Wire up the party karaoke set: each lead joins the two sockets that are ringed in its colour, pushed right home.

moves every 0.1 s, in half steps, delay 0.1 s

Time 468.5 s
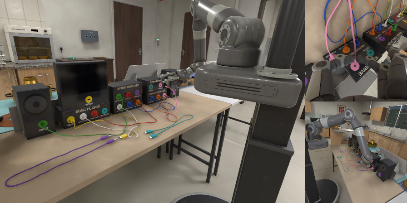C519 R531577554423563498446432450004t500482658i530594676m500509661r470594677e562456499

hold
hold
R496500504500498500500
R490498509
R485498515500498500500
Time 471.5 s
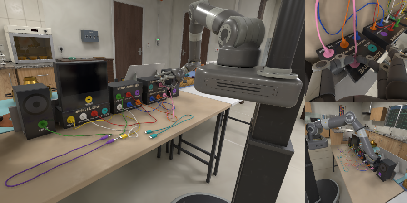C519 R524577562422563495448432448004t500483658i530594676m500510662r470594677e560461501

Rt500521485m500468474
Rt500518488i500496502m500473479r500497501
Rt500514490i500492503m500477484r500493503
Rt500511493i500494502m500482488r500494502
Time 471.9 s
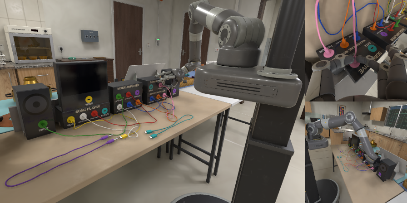C519 R524577562422563495448432448004t500483658i530593677m500510662r470593677e560461501

Ri500499500m500483489r500499500
Ri500504499r500503499
R498498502i500505498r500505498
hold
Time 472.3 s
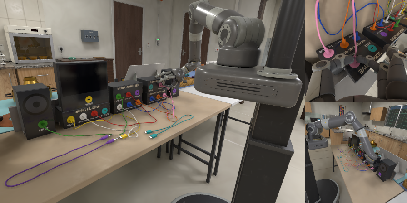C519 R524577562422563495448432448004t500483658i530590678m500510662r470590678e560461501

R498500502t500512492i500503499m500481487r500503499
Rt500514491m500478485
Rt500516489m500475481
Rt500518488m500472479
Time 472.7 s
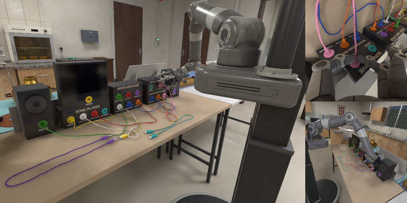C519 R524577562422563495448432448004t500483658i530595677m500510662r470594677e560461501

Rt500520486m500469475
Rt500522484m500467472
R496500502500502500500
R494500502502504502500
R492498502500502500500
R492496504496500498500
R492498506498498498500
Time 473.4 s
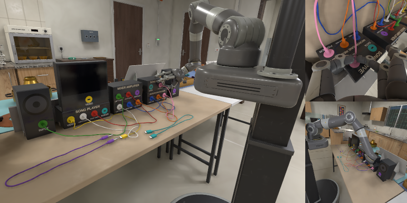C519 R524577562422563496448432449004t500483658i530595677m500510662r470594677e560460501

R494498506500494498500
R494500506502494502500
R492502504504498504500
R492500504502502504500
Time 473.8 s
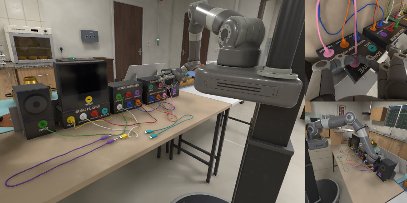C519 R524577562423563493449432448004t500483658i530595677m500510662r470594677e560461501

R490498505500504502500
hold
R492498504500500498500
hold
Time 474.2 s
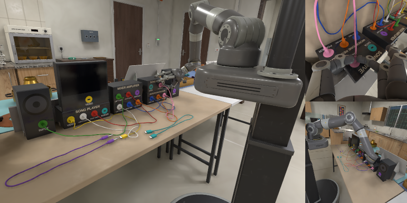C519 R523577562422563495448431449004t500483658i530595677m500510662r470594677e560461501

hold
R494500504
R496500502
R498500502
R500500500
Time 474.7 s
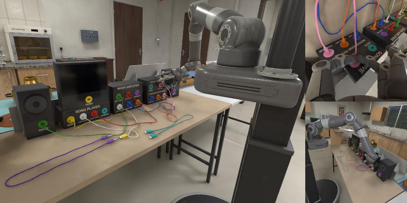C519 R523577562423563494448432448004t500483658i530595677m500510662r470594677e560461501

hold
Rt500520486i500499500m500468474
Rt500517488i500496501m500472478r500496501
Rt500514490i500494502m500477483r500494502
Rt500510494m500484489r500496502
Rt500503498i500501500m500494497r500502500
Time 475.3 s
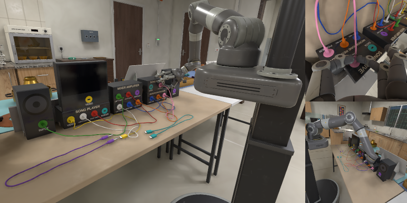C519 R523577562423563494448432448004t500483658i530590678m500510662r470590678e560461501

Rt500499500i500504499m500501500r500504498
Rt500498500m500502500
Rt500496500i500502499m500504500r500502499
Rt500495500i500502499m500506500r500503499
Rt500495500i500516491m500509499r500514493
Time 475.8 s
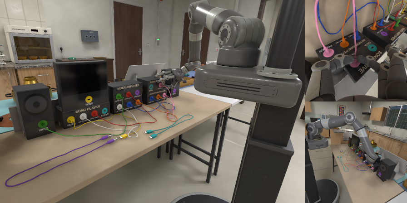C519 R523577562423563494448432448007t500481658i530593677m500511662r470593677e560461501

Rt500498500i500517491r500517491
Ri500517490m500504499r500520488
Rt500501500i500515490r500516489
Ri500513490r500513490
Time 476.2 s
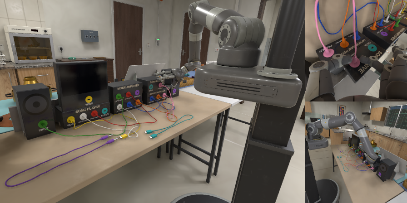C519 R523577562423563494448432448019t500477658i530610668m500520661r470611668e560461501

Ri500510492
Rr500504496
R500504496496498504500r500502498
R500510492492494508500
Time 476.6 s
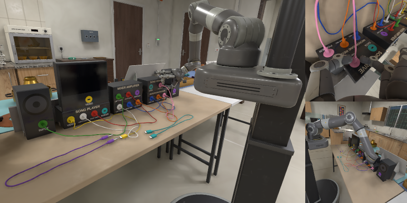C519 R523577562423563494448432448018t500478658i530623658m500520660r470623658e560461501

R500512492492494508500i500501499
R498508494494496508500
R498504496496496504500
hold
